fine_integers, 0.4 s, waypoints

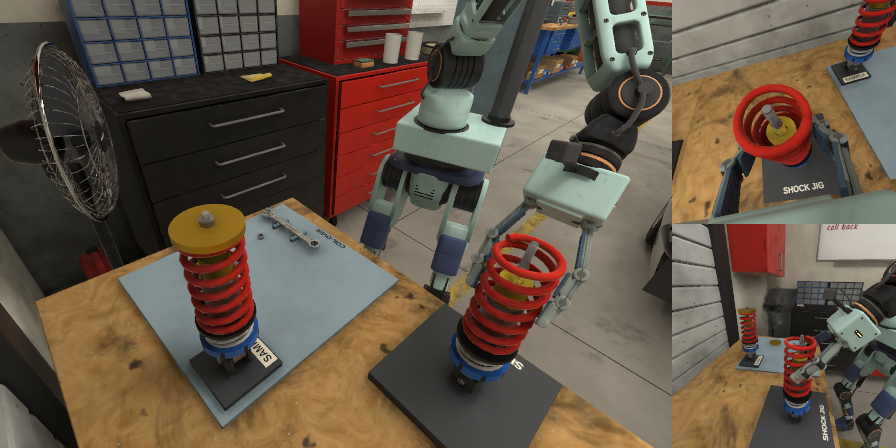R 606 237 228, 65 -18 -74, -28 -96 -1, 80. Base. Camera 993 166 552, -73 -35 -59, -47 88 5
60588,23687,22787,28161,-4107,10920,7987,0,0,0

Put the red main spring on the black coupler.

60233,23650,22240,28071,-4077,11067,7041,2,11,0
